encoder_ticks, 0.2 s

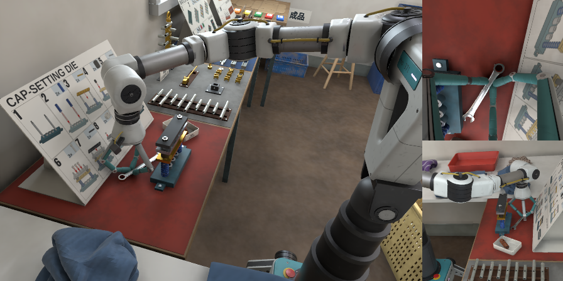R joints 81 13 -90 59 -102 81 -108, 637 20 -19, 3 -1 -100, 91 -41 3, 7, tips 0 -16 167, 5 4 167, -6 4 167. Torso joints 312. Base. Camera 313 575 597, 15 -79 -60, -96 -25 9
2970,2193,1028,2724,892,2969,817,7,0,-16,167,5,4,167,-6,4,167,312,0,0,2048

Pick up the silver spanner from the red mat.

2975,2195,1030,2729,894,2975,820,0,0,-12,165,1,0,164,-2,1,164,312,0,0,2048
